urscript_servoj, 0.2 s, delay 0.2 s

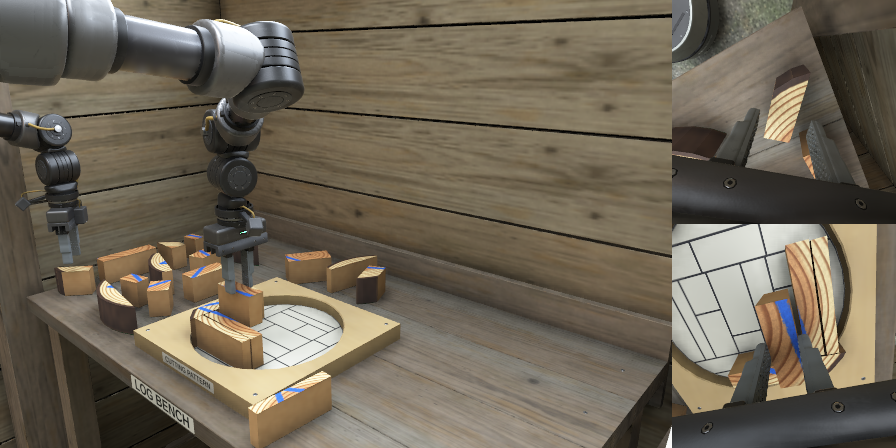R joints 82 26 -113 81 -62 -3 75, 551 -247 135, 0 0 -100, -94 34 0, 29. L joints 67 16 -79 35 -74 -16 46, 628 271 99, 0 0 -100, 86 52 0, 49. Torso joints 945. Base. Camera -301 -832 556, 87 39 -29, 41 -91 -1
servoj([1.4325, 0.4623, -1.9790, 1.4088, -1.0874, -0.0465, 1.3035]) # right
rq_move(187) # right
servoj([1.1701, 0.2828, -1.3736, 0.6189, -1.2922, -0.2818, 0.8003]) # left
rq_move(141) # left
set_torso([0.945])
set_base([0.000, 0.000, 0.0000])

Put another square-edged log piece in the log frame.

servoj([1.3451, 0.4254, -1.9899, 1.3335, -1.0252, -0.0850, 1.2720]) # right
rq_move(210) # right
servoj([1.1377, 0.2136, -1.4122, 0.4444, -1.2044, -0.2288, 0.6958]) # left
set_base([0.000, 0.000, -0.0003])
